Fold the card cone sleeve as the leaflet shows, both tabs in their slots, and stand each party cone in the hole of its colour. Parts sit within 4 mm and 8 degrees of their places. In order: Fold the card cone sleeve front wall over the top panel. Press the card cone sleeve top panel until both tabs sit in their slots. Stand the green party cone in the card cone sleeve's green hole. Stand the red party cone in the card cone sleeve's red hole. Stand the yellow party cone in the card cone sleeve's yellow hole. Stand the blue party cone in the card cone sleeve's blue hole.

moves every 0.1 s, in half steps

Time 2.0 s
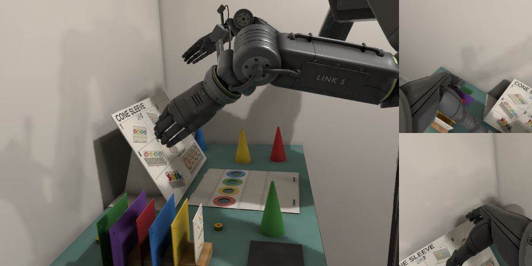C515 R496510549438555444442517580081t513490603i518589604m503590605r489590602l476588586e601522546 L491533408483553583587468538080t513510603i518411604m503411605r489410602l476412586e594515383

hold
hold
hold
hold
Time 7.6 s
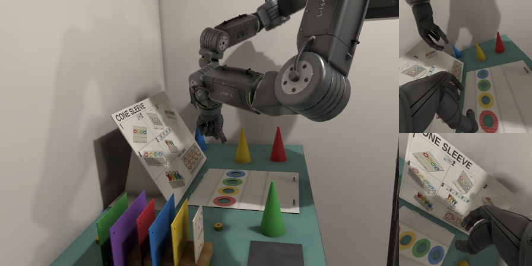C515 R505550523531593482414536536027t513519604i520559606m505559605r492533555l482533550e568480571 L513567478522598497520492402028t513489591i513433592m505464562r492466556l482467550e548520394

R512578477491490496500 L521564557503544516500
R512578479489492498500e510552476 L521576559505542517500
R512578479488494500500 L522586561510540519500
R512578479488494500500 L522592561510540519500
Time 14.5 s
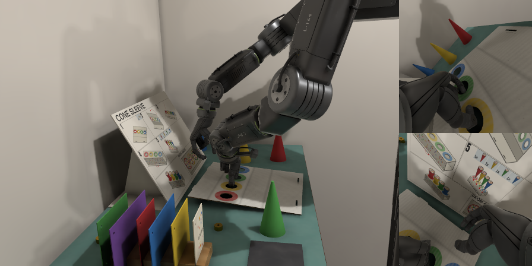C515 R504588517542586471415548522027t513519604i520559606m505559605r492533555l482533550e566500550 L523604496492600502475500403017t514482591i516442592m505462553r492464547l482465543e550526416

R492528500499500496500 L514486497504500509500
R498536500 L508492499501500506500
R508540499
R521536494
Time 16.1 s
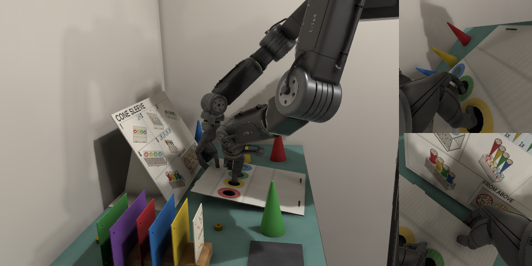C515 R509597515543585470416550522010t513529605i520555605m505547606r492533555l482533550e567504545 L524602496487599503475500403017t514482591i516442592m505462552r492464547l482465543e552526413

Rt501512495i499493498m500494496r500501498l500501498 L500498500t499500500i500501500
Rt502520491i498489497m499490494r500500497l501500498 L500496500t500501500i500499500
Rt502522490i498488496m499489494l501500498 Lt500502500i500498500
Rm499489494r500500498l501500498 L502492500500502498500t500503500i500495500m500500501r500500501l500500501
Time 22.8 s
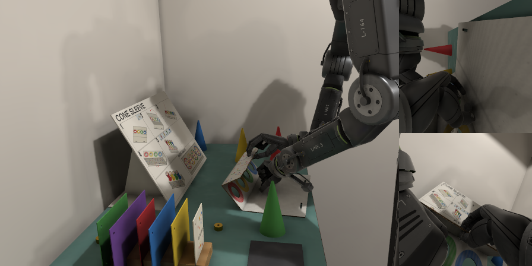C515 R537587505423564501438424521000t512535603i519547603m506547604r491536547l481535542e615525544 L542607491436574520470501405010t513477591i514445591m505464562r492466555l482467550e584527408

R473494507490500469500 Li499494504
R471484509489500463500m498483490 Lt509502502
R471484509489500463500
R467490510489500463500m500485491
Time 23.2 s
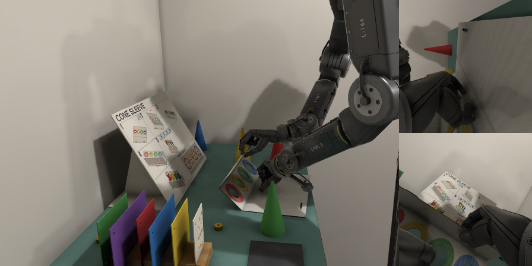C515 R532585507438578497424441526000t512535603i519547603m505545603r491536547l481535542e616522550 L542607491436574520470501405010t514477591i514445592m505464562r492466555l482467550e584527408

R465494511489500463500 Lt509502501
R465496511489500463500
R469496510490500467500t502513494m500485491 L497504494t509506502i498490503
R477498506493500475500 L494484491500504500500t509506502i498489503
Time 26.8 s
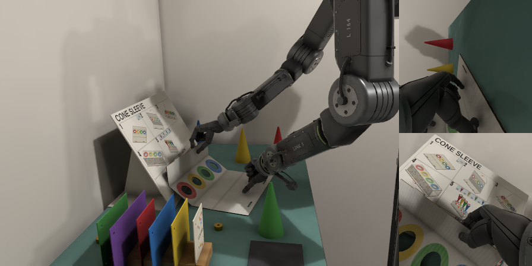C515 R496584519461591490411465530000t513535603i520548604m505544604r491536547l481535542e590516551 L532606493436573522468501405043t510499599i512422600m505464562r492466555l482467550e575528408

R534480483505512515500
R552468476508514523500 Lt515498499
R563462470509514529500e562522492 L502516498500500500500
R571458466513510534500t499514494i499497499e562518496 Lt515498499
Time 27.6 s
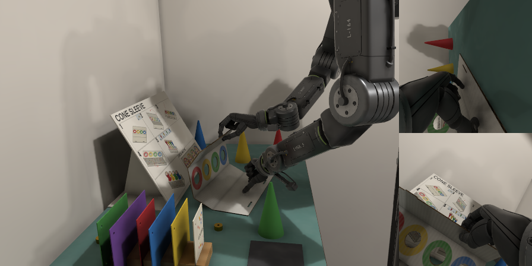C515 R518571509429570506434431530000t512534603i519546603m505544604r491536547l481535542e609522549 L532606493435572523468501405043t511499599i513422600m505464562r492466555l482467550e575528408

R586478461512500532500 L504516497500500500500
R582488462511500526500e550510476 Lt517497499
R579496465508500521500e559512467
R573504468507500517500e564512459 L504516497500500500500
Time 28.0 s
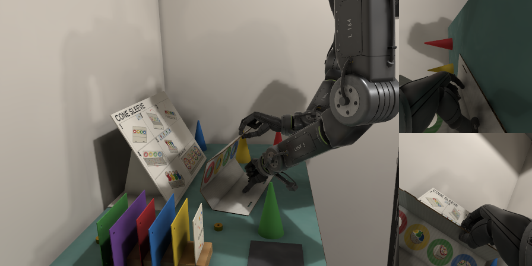C515 R533568502419558510446420525000t512534603i519545603m505544604r491536547l481535542e619524545 L532606493434572523468500405043t512499599i513422600m505464562r492466555l482467550e576528408

R569508469507500513500e563510456 Li503504501
R562514472504500509500t502518492i500499500e555506457
R556516475503500507500e549504460
R549518479e542502464 Lt516497498
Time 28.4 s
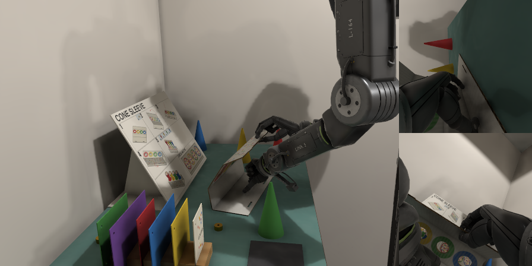C515 R544570497415552512451416522000t512534604i519545604m505544604r491536547l481535542e629526537 L532606493433571523468500405043t512499600i513423600m505464562r492466555l482467550e576528408

R541516482e537500469
R526510489500500502500e525500479
Re512500490 L502516498500498500500
hold
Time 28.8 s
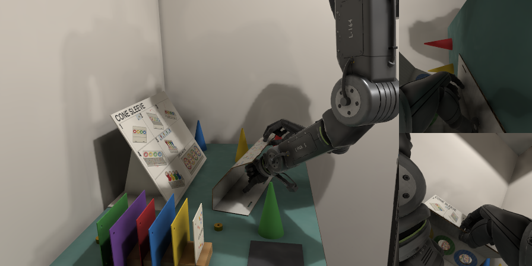C515 R548572495415551512452415521000t511533604i519545604m505544604r491536547l481535542e634526533 L532606493433570523468500405043t512499599i513422600m505464562r492466555l482467550e576528408

R502500500 Lt516496499
Li503505501
L502516498499500496500
Li502505500
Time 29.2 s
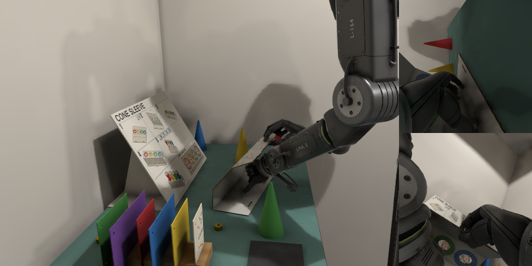C515 R548572495415551512452415521000t511534604i519545604m505544604r491536547l481535542e634526532 L533606493433570523468500405042t512498599i513422600m505464562r492466555l482467550e577528408

R489502506
R472506513e495502493 Lt515498499
R459514520t503519492e488504488 L502516498502500498500
R455520521
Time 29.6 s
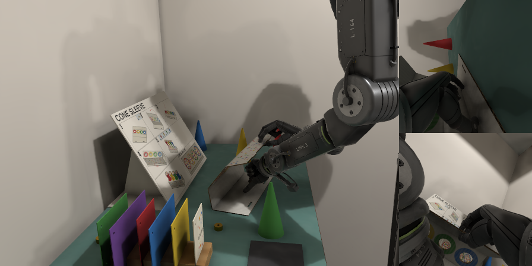C515 R543573497414550512453414521000t512533604i519545604m505545604r491536547l481535542e633526531 L533606493433570522468500405042t511498599i513423600m505464562r492466555l482467550e577528409

R463520517 L503510495t517502504i503503506
R476514513i499495498m499486492 L509498492t519502503
L516480477499500494500t520501503i503500506
L524462455497498493500t518501500i503498502
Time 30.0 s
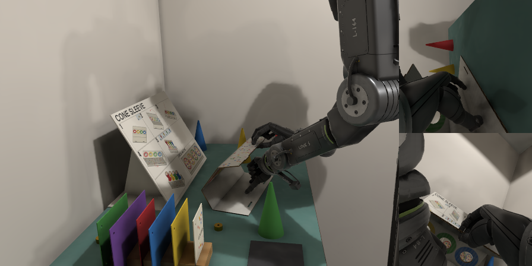C515 R540575499414550512453414521000t512533604i519544603m505545604r491536547l481535542e630527531 L534604491434572522468500405042t521499604i515424606m505464562r492466555l482467550e578528406

L530446431494498489500t513501500i499496500
L531440415492496487500t500502500i497497498
L524434412489496484500t486503500i497497498e529458407
L513428420488496480500t484503500e515458416
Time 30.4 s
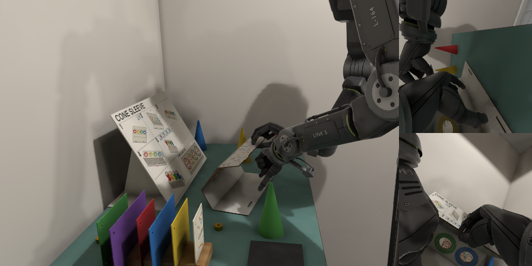C515 R540575499414550512453414521000t511533604i519544603m505545604r491536547l481535542e630527531 L539593476440578516470497405046t522501604i513420605m505464562r492466555l482467550e584522390

Rt504520491 L499416439485498474500e491464429
L486406460484500468500e465474445
L474402481483500465500e445488470
L467404496481500465500e433500492
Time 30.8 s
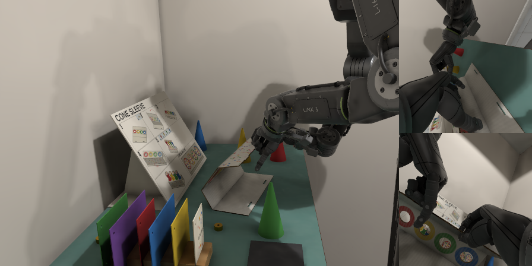C515 R540575499414550512453414521000t512533604i519544603m505545604r491536547l481535542e630527531 L537577469456590508470493405047t513502604i513419604m505464562r492466555l482467550e579517380

L457418518480498467500
L446440547478494472500
L434462573479492475500
L427476589478492480500e392534616
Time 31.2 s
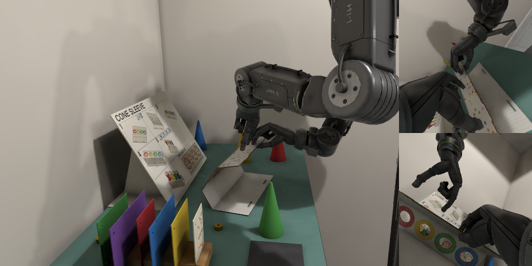C515 R540575499414550512453414521000t512533604i519544603m505545604r491536547l481535542e630527531 L528567477473596494471486405047t513502604i513419604m505464562r492466555l482467550e566522390

L430490595476490482500e375514613
L437504589475488484500e378496609
L450522583473484487500e398486607
Rt505520491i499496498m499486493 L467540575470482489500e418480607
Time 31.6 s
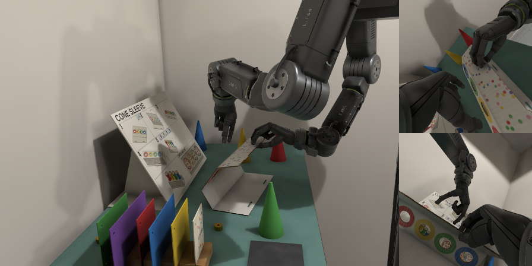C515 R539575499415550512453414521000t512533604i519544603m505545604r491536547l481535542e630527531 L517569493483596476477472407047t513502604i513419604m505464562r492466555l482467550e545523411

L478554567468480492500e433476606
L485562562468480492500e445470608
Rm497485492 L489566549471482495500e457468598
L496570531477486498500e470470579
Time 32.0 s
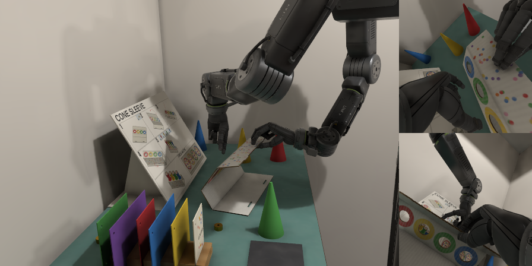C515 R539575499415550512453415521000t514533604i519544603m507545604r491536547l481535542e630527531 L515581503492589455486454412047t513502604i513419604m505464562r492466555l482467550e534518431

L500564512484490499500e482478556
L502550502490494500500e490486534
L504532499e495494519
L502518498
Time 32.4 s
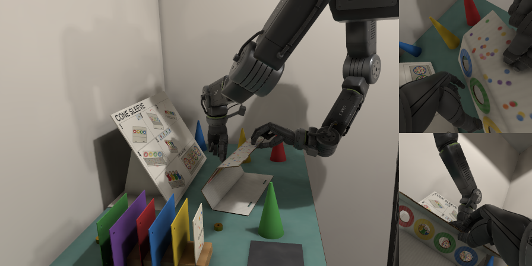C515 R540575499414550512453415521000t513533604i519544603m507545604r491536547l481535542e630527531 L515589504494586449489449415047t513502604i513419604m505464562r492466555l482467550e531515439

hold
hold
hold
R507512495497500496500 L506500497502492500500
R513524493497500494500t502515494i499497499m498488494 L509500496502486502500
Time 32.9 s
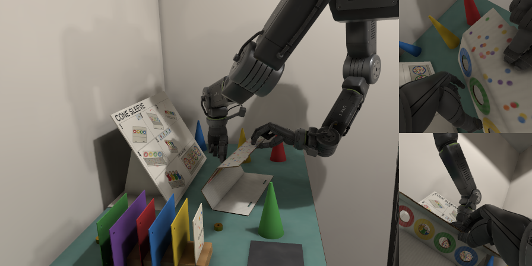C515 R540575499415551512453415522000t513533604i519544603m507546604r491536547l481535542e630527530 L515590504494586449490449414047t513502604i513419604m505464562r492466555l482467550e532515439

R519534490497500493500t501505498i500499499m499496498 L511498494504482501500
R520538488497500493500t499500500i500501500m499500500 L511498494504484499500
R520540488496500491500t499500500i500502500m499500500 L513498492506488499500
R521540490496500491500t500500499i500502500m499500500 L517500491508492500500
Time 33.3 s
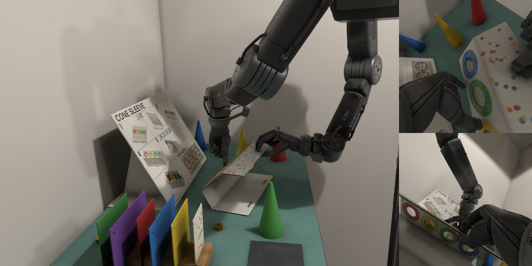C515 R543581497416553511450417523006t513529605i519546603m507549605r491536547l481535542e629528528 L517590503499587451499451413047t513502604i513419604m505464562r492466555l482467550e533517436

R521542490496500491500t501500499i500502500m500500499 L518500488508494500500
R520542488496500491500t501498499i500506501m500504499r500499501l500500501 L520500488508494500500
R517540491496500491500t501496499i501509502m499506500l501498502 L522500488510498500500
R513536493497500493500t501497499r500500504l500499503 L524502485512502500500
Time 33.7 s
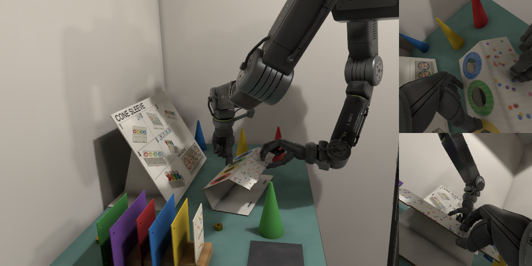C515 R547589495419558510446420525018t513523605i519551604m507555604r491535547l481534543e628528524 L520589501500590457503457410048t513502604i510418604m505464562r492466555l482467550e534519430

R509534494497500493500m499504501r500499504l501498504 L524502485512504500500i503502501
R507530497m498503501r500499506l501499505 L522502486512504498500i504502501
R506520499499500494500t499500500i500501500 L518502488i504503501
R502510502m498504502r500500504 L513502492504502499500i505503501
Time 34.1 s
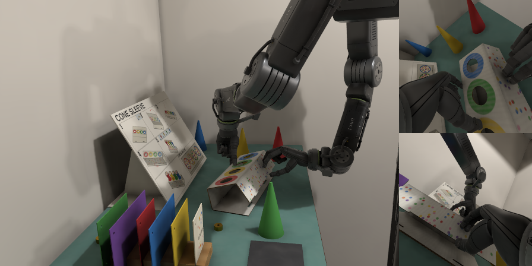C515 R549594494421560509443422526021t513521604i520555605m505555603r491534553l482532548e627529521 L523590499500593464501464407049t513502604i510417604m505464562r492466555l482467550e536520424

Rm498505503l500500501 Li505504501
Rt500501500 Li505505501
Rm499507504
Li504505502
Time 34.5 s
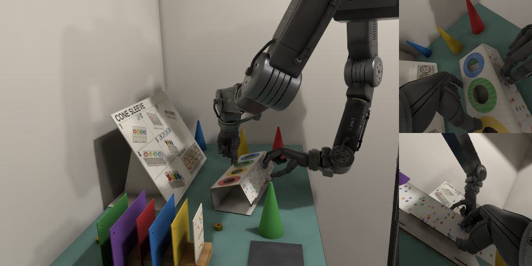C515 R549594494422561509443422526021t513522604i520556605m504554604r491534555l482532549e627529521 L523590499500593465501465407048t513502604i512418604m505464562r492466555l482467550e536520423

Li504506502
Ri500501500m500508503
Rm501507503
R496506503t500504500i500497500m501498501 L507504495502502500500i503507501
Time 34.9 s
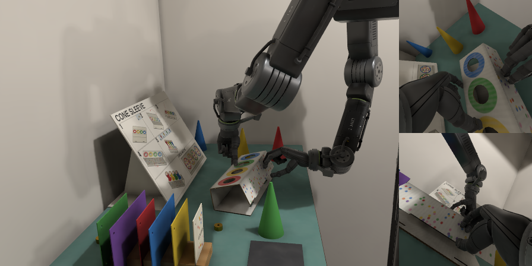C515 R549594494422561509442422526021t513522604i520556605m504555604r491534555l482532549e627529521 L523589499500594465501465406048t513502604i513418604m505464562r492466555l482467550e536520423

R495512505500500498500m501497501 L513504492508500499500
R491516506497500496500t500504500m501497501 L516504489514498499500
R491518506497500494500t500504500i500497500m501498501 L518504486516498499500
R493518505i500498501m500499502 L516504489516496499500
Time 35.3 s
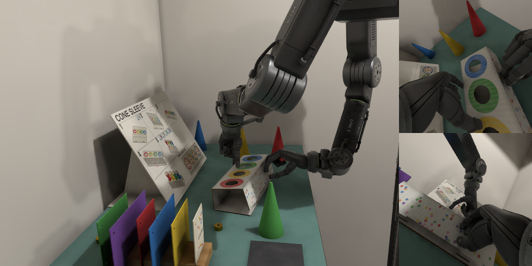C515 R549597495423563508441424527009t513527604i520550604m505546603r491534555l482532549e625529521 L525590498500596472503472404048t513502604i513419604m505464562r492466555l482467550e538521419

R498520502500498498500t500503500i500499501 L513504492512494500500
R504520501t500504500i500499501 L509504494510492500500
R508522500t500503499i500501500m500502501 L507506497510492500500i504507502
R508522499t501511497i499497499m500498500r500500498l500501499 L507506497510494500500i503508502
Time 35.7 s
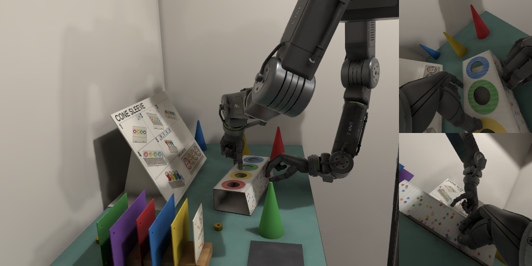C515 R550600495423563508441424527003t513531604i520548605m505544604r491534555l482532549e623529518 L526591498501598479509479403048t513502604i513419604m505464562r492466555l482467550e540522415

R508520499t502518493i499492497m500494497l501500498
R507516497t502519492i499491497m500493497r500500498l501501498 L507502495506498499500
R508514499r500500498l501501498 L507502497504500499500i502504500
R506510499t500505498i499497499m499499500r500500498l501500498 L507502497i502502500
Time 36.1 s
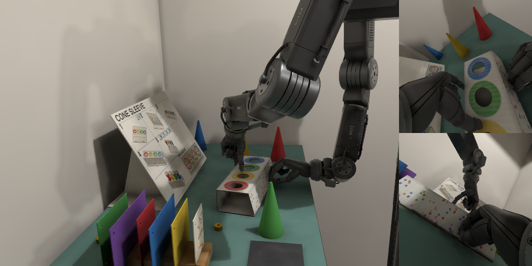C515 R552603494423563507440424527000t514539602i520545604m506541603r491534553l482533547e620529514 L526591498502599484511484402046t513502604i514423605m505464562r492466555l482467550e542522412

R502506500t498492503i500502502m500506503r500500502l500500501 L509502494502504502500i501501500
R498504502i500503502r500499503l500500502 L511502494500506500500i501500500
R496502503m500507503l500500503 L511502494500506500500
R494502503 L509502496500506500500i501501500
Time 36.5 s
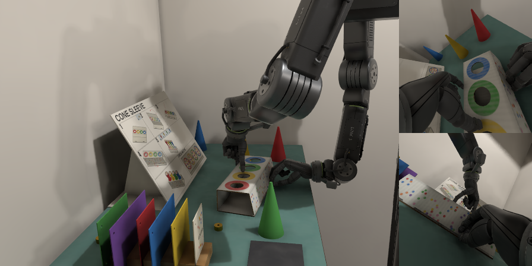C515 R552604494423563507440424526000t513532604i520546605m505543604r491533555l482533549e619529513 L527591497501599485509485402047t513502604i513421604m505464562r492466555l482467550e542522411

R493500503t500499500m500507502r500500501
Rm500507502l500500501 L508502499i502502501
Rm501508503 L508502499498504498500i503503501
R496500503
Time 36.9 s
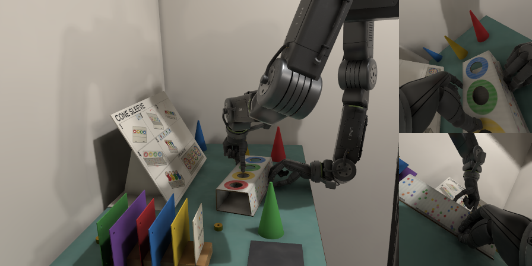C515 R552604494423563508440424526002t512532604i520547606m505544604r492533556l482533550e619529513 L528591497501599485508485401048t513502604i511418604m505464562r492466555l482467550e542522411

Rm501508503
Ri500500499m501508503 Li504504501
Rm501508503
Rm501508504 Li504505502
